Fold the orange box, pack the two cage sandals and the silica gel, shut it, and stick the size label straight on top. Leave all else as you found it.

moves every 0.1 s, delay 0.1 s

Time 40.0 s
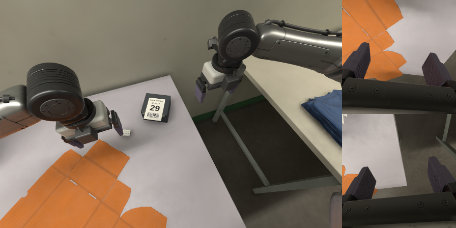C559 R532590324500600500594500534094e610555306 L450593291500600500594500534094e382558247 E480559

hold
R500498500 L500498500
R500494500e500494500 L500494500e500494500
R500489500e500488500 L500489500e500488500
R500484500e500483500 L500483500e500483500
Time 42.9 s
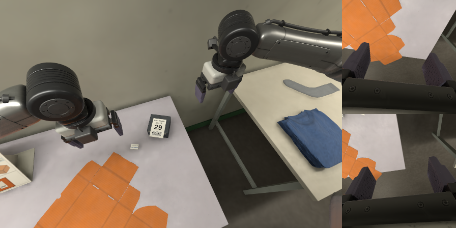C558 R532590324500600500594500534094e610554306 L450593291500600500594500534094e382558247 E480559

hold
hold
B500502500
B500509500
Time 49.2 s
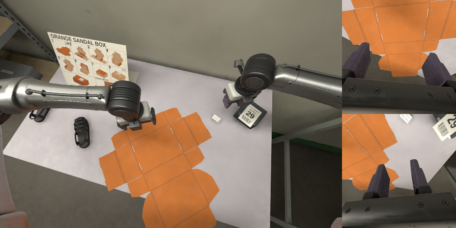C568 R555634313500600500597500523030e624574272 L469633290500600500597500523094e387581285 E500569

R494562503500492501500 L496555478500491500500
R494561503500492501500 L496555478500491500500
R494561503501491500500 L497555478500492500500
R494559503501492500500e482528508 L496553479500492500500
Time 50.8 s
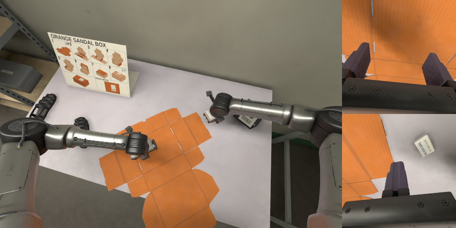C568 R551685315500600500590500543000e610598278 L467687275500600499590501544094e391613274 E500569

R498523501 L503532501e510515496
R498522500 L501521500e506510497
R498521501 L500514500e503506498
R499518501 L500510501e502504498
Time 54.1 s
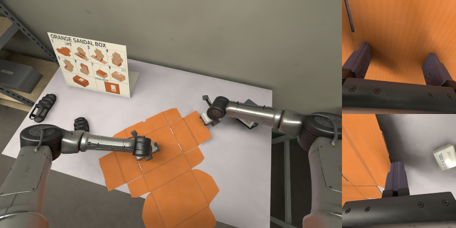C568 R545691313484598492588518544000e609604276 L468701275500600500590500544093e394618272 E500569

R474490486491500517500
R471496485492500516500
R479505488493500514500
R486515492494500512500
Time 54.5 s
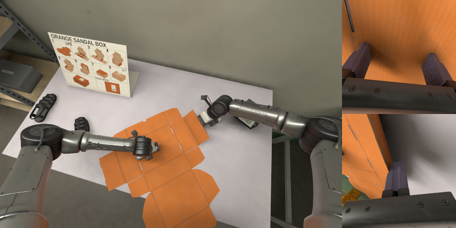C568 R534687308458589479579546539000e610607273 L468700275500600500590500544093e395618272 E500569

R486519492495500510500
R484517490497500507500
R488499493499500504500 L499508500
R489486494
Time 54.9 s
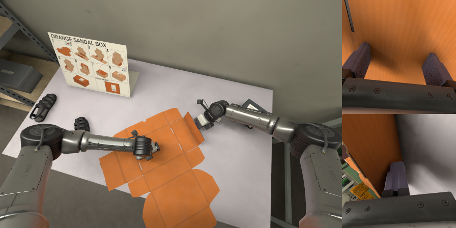C568 R529692305448581474573558536000e607613271 L468700275500600500590500544093e395618272 E500569

R486479492500500499500e502488507
R483477491500500498500
R479478489501500498500
R476481488501500498500
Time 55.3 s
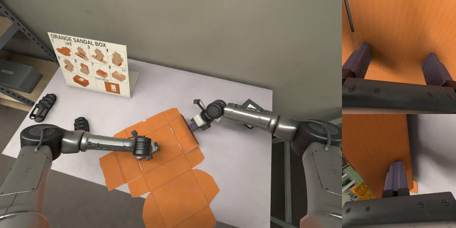C568 R522683302449582474574557536000e607609274 L468700275500600500590500544093e394618272 E500569

R472485486501500497500
R471490485502500496500
R470495485502500496500
R471499485502500496500e479500513
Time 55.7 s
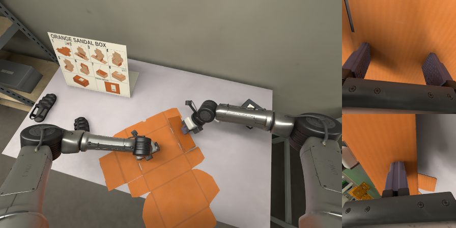C568 R510677296453585477576553538000e601607279 L468700275500600500590500544093e395618272 E500569

R473504486502500496500
R477507488502500496500
R486506493
hold
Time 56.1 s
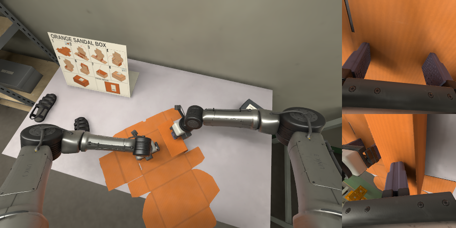C568 R499679291458588479579547539000e593609283 L468700275500600500590500544093e395618272 E500569

R501501500
hold
R502500500
R507498503 L499506500
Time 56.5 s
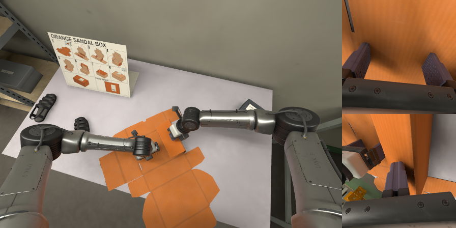C568 R499679291458588479579547539000e593609283 L468700275500600500590500544093e395618272 E500569

R514495506 L499503500
R522490510 L499496500
R526487513 L499486500
R529486515 L500467500
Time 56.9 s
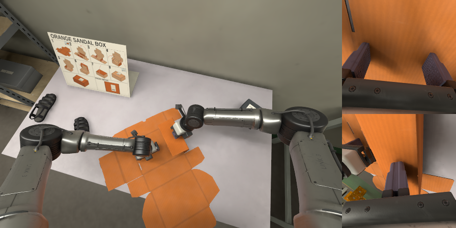C568 R505675294458588479579547539000e599605281 L467699275500600500590500544094e393617272 E500569

R529488515500500499500e520484495 L500451501e490476510
R530491515501500498500e518484495 L500440501e490470512
R531494516502500497500 L500438501500501500466e491469512
R532497516502500496500 L502441500500504500500
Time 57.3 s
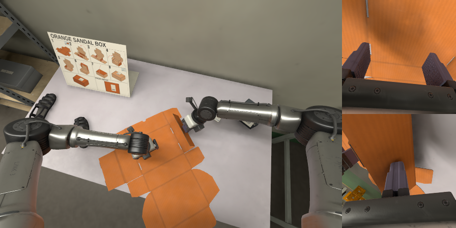C568 R518671300460589480580545539000e608599279 L468678275500600500590500545094e389606277 E500569

R532497516502499495500 L505449502500508501500
R529494515503500494500 L512466506500520501500
R525489512504500491500 L519484509499531500500
R517481508506500487500 L522495511499537500500e524486520
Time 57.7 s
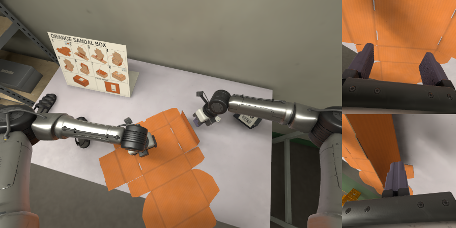C568 R531668307467593484583537541000e613594277 L471659277500600501597500524073e392597283 E500569

R509473504508500485500 L523498512500539500500e527485520
R506471499509498485500 L523498512500540500500e526485519
R509476494507494487500 L524499511500539500500
R516486486505489492500 L524499511500539500500
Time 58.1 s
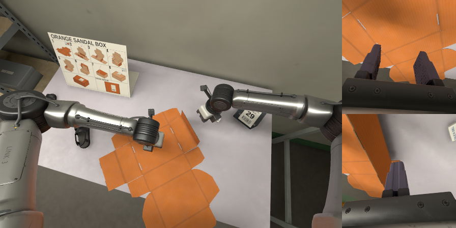C568 R536658307487599494588514546000e613585280 L481658282500600500595500467060e404591291 E500569

R522494480503484496500 L524499511500540500500
R526499476502482498500e520491484 L523498512500540500500
R526499475502481499500 L523498512500540500500
R525499475501481499500 L523498512500540500500
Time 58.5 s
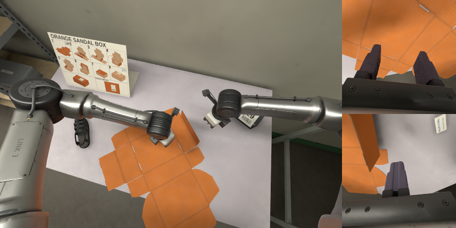C568 R545655299494600497575506566000e622580273 L491658287500600500560500420060e415586296 E500569

R525499475501481499500 L524499511500540500500e527487509
R526499476501481499500 L524499511500539499500e527486508
R526500476501481499500 L524498512500539499500e525490506
R525500476501481499500 L523499512500540500500e524494504
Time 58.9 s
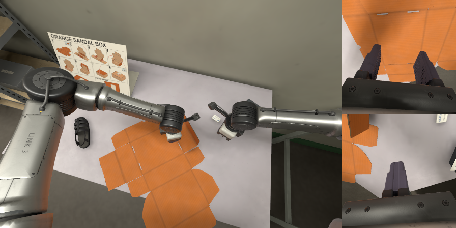C568 R555654290496600498557504582000e629578266 L500657291500600500513500401060e424582299 E500569

R525499475501481499500 L523498512500540500500e525492504
R526499476501481499500 L523498512500540500500
R526500476501481499500 L523499511500540500500
R525499477501481499500 L523498511501540499500
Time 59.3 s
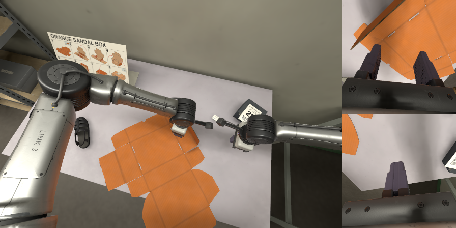C568 R567654278498600499527501596000e640575250 L511656297500600500449499414060e437579301 E500569

R524499480501482499500 L523498511501538499500
R520500482500485499500 L519498510500531500500
R515500484500489499500 L513499507500523500500
R508500490500494499500 L506500504500512500500
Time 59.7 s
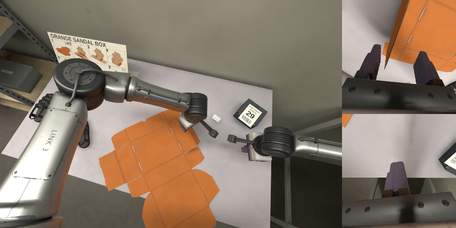C568 R577653269499600500503500600000e645574237 L520655301500600500414500450060e445578301 E500569

R502500496 L501501501500504500500
hold
L500500500
hold
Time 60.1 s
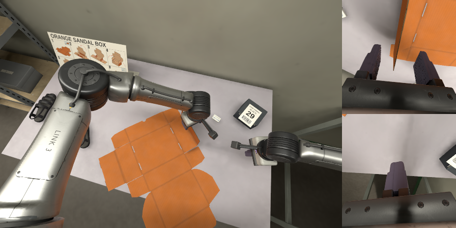C568 R578653268500600500500500600000e645574236 L521655302500600500410500456060e445579301 E500569

hold
hold
R499501500
hold
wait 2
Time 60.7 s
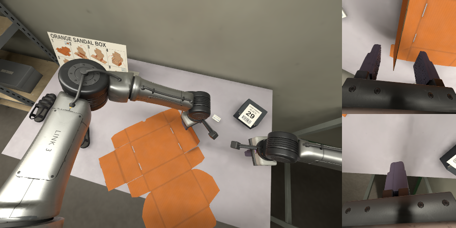C568 R578653268500600500500500600000e645574236 L521655302500600500410500456060e445579301 E500569

L500506500e504500500
L501514500500500500490
L501524500
L501532500500500500470
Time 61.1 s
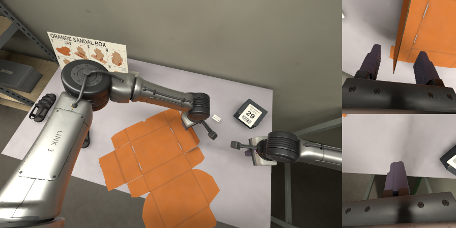C568 R578653268500600500500500600000e645574236 L521661302500600500410500456060e447581300 E500569

L501534500
L500531500
L500524500
L500515499
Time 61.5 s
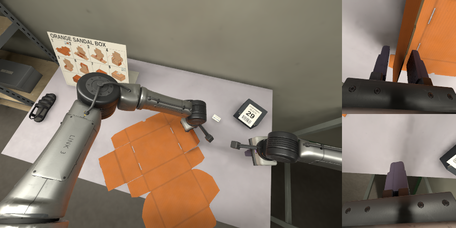C568 R578653268500600500500500600000e645574236 L521674302500600500410500456030e449590298 E500569

L500507500
hold
hold
L500500500500500500470
hold
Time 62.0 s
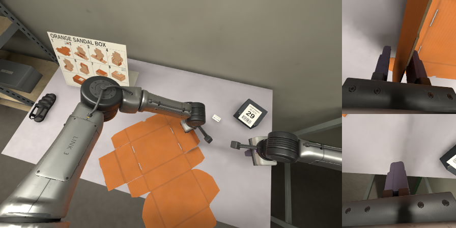C568 R578653268500600500500500600000e645574236 L521676302500600500410500456030e449591298 E500569

hold
hold
hold
hold
hold
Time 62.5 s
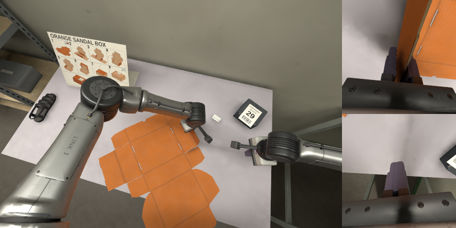C568 R578653268500600500500500600000e645574236 L521676302500600500410500456008e449591298 E500569

hold
hold
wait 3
L496499502500498500500
L490499506500496500500
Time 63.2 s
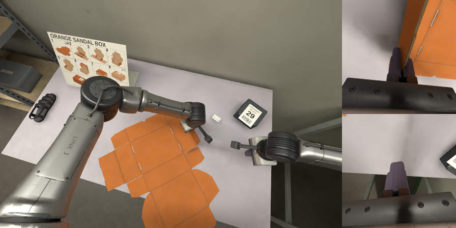C568 R578653268500600500500500600000e645574236 L521676302500600500411500455001e449591298 E500569

L482500511500493500500
L474500515500490500500e478496502
L467500518500488500500e473493502
L463500521500486500500
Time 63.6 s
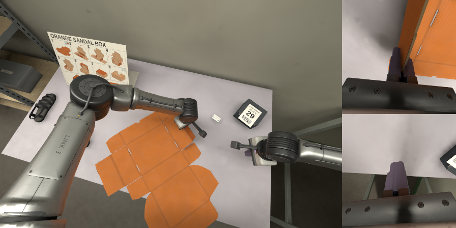C568 R578654268500600500500500600000e645574236 L511676308500600500418500443001e440590299 E500569

L460501521500485500500
L460501519500484500500
L460500517500484500500
L459500516500483500500e467495496
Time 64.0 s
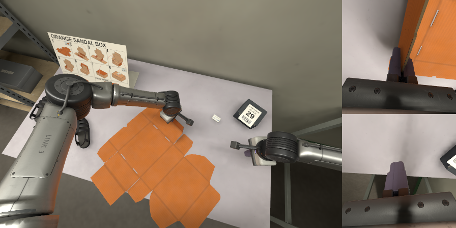C568 R578654267500600500500500600000e645574236 L496676315500600500431500427001e429589298 E500569

L458500515500483500500e470494496
L457500514500483500500
L457500512500482500500
L457500510500482501500
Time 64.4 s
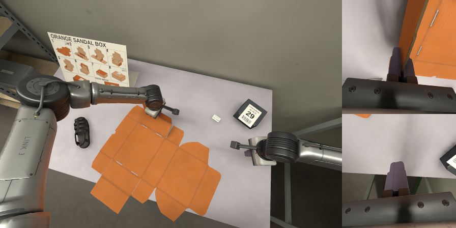C568 R578654268500600500500500600000e645574236 L475676322501600500455500411001e411587295 E500569

L457500508500481501500
L456500506500480500500
L456500503500478500500e469495487
L456500499500477500500e470494486
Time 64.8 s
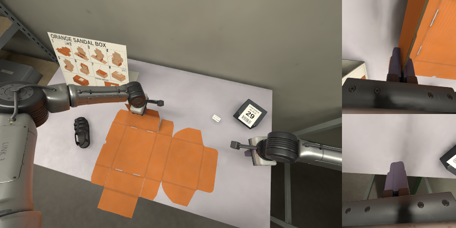C568 R578654268500600500500500600000e645574236 L457676325500600500484500401001e397586290 E500569

L458500496500476500500
L459501492500475500500
L463501488500474500500
L466500485499474500500
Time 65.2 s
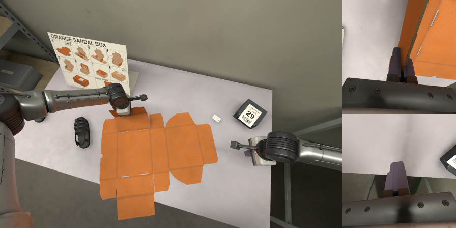C568 R578654268500600500500500600000e645574236 L439676322500600500522500402001e384585282 E500569

L472500481499474500500
L478500478500473501500e479498482
L485500475500473501500e482497484
L492500473500473500500
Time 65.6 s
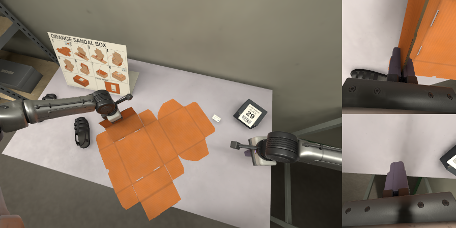C568 R578654268500600500500500600000e645574236 L429676313500600500559500419001e374584273 E500569

L499500471500473500500
L505500469499473500500
L513500469499474500500
L520501469500474500500
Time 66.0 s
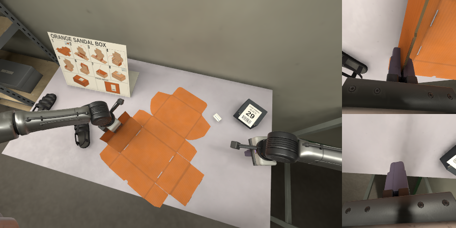C568 R578654268500600500500500600000e645574236 L431676300500600500586500448001e369586268 E500569

L526501470500474500500e505511502
L531500472499475500500
L535500475499477500500
L537500477500479500500
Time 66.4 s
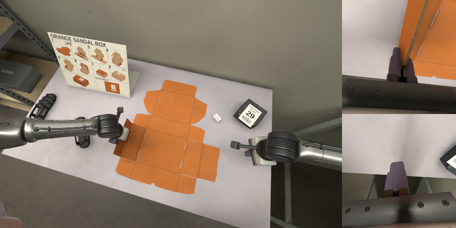C568 R578654268500600500500500600000e645574236 L442676289500600500598500479001e371590269 E500569

L534500480499482500500
L530500485499485500500
L521500490500490500500
L514500493500494499539
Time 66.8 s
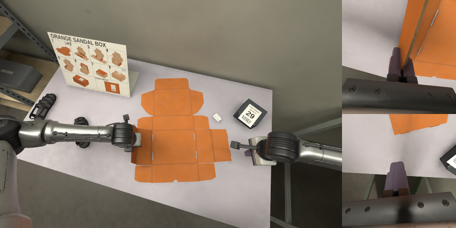C568 R578654268500600500500500600000e645574236 L456676281499600501600501506001e380600273 E500569

L507500496
hold
hold
hold
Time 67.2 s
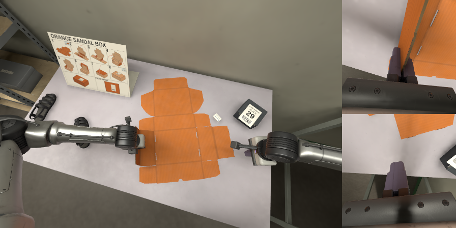C568 R578654268500600500500500600000e645574236 L458676280500600500600500508010e382601274 E500569

hold
hold
hold
hold
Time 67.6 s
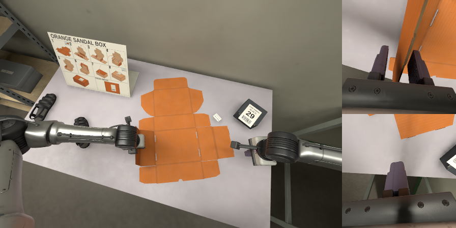C568 R578654268500600500500500600000e645574236 L458676280500600500600500508040e381601274 E500569

hold
R500500501 L500498500
R500500506 L500487500e499491503
R500500511 L500475500500500500480e497484505
R499500510 L499465497500504501500
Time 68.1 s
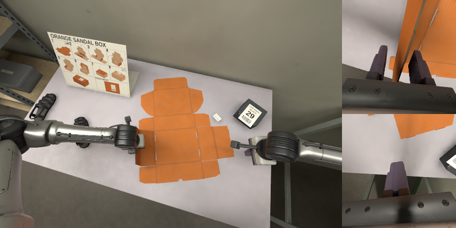C568 R578654269500600500500500600000e645574238 L458672280501600500600499508040e381597275 E500569

L500462491500511500500
L501473481500522500500
L501488475499532500500
R500501499 L501496476499536500500e504493505
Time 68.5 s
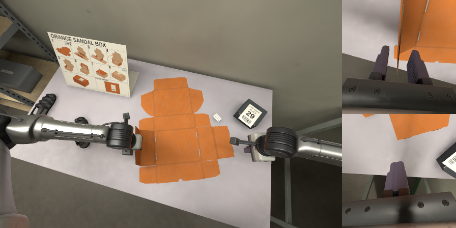C568 R577654271500600500500500600000e645574238 L458660276500600501600500491030e379592275 E500569

R497503499 L501498482500537500500e505491507
R490508498500498500500 L501498491500538500500e506488509
R483513496500497500500 L501497498500538500500
R479516494500497500500e488511525 L500497502500538500500
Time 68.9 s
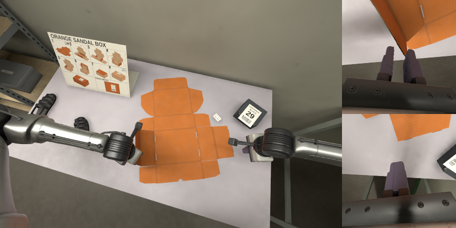C568 R575656270500600500498500600000e642576243 L458658268500600500576500435020e381587279 E500569

R477517492500496500500e486512527 L500498502500537500500
R477518490500496500500e485514526 L501498501500537500500
R478519487500497500500 L500501499500535501480
R484523480500498500500 L494515489500527500500
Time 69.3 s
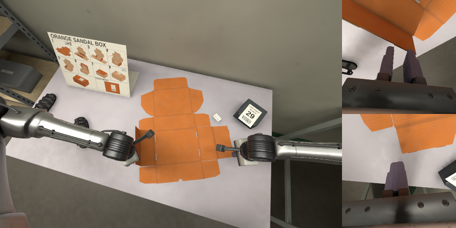C568 R566663267500600500494500600000e638580252 L459657269500600500536500407020e383582282 E500569

R490529472 L488532476500517500500
R496533467500499500500 L483546457500508500500
R499534470 L481552445
R500529481e498524489 L484545447e484551465
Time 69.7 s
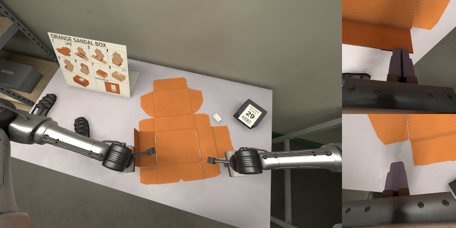C568 R561677255501600500491500600000e633593254 L453672256500600500508500400000e381596276 E500569

R500521493 L488532459e483543460
R501511500 L493517479e487524472
L497505494e495508489
L500500502500500500500
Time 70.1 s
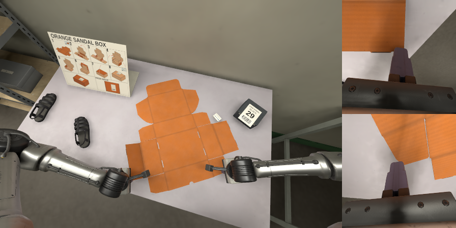C568 R561684252500600500491500600000e632598253 L449684242500600500509500400000e376608264 E500569

R500499500
hold
hold
L500490511e493496495
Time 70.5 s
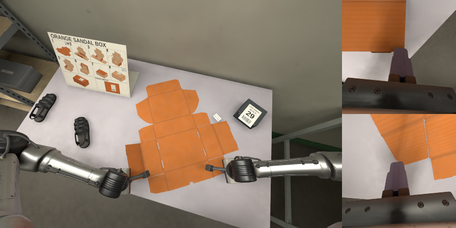C568 R561684252500600500491500600000e632598253 L449684242500600500509500400000e376607265 E500569

L500478525e490486498
L499466543
L500458555500499500540
L503460548500492500540
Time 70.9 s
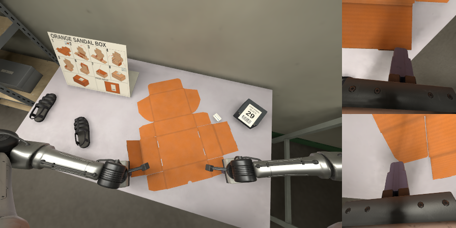C568 R561684252500600500491500600000e632598253 L449676252500600500509500400000e373601265 E500569

L506469532500484500540
L510482515500474500540
L512490506500465500540
L514494502500461500540e509511505
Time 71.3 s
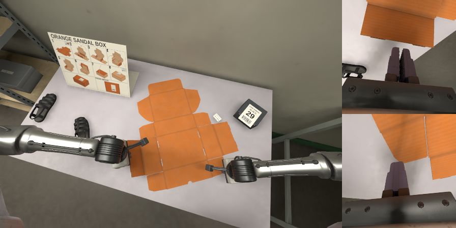C568 R561684252500600500491500600000e632598253 L451662267500600500531500405009e373592269 E500569

L514495501500461500540e510511505
L514495501500461500533e510513504
L513495500500461500500e510515502
L513495499500461500500e510515502
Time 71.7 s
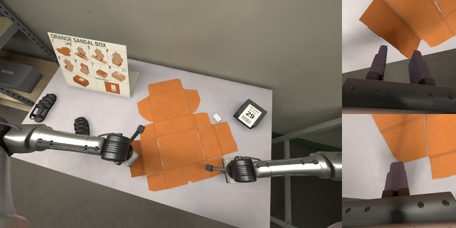C568 R561684252500600500491500600000e632598253 L458659268500600500582500443049e378599271 E500569

L514495499500461500500e511515502
L514495499500460500500e512515502
L513495499500462500500
L511496498500469500500
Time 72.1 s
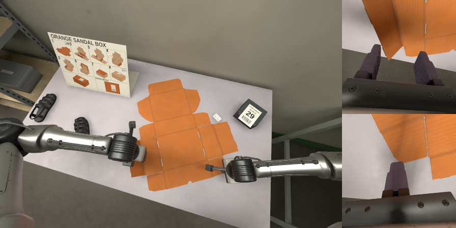C568 R561684252500600500491500600000e632598253 L463657267500600500600500498060e382605272 E500569

L508497497500477500500
L504498498500488500500
hold
hold
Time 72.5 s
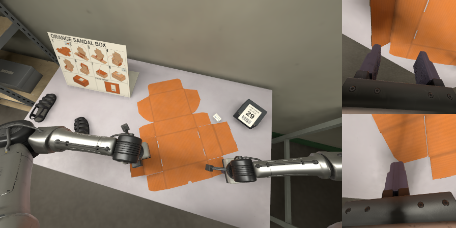C568 R561684252500600500491500600000e632598253 L466656266500600500597500526060e384608272 E500569

L490508505502500492500
L479517509504501484500
L467524500506502476500
L462528490507502471490e437483416
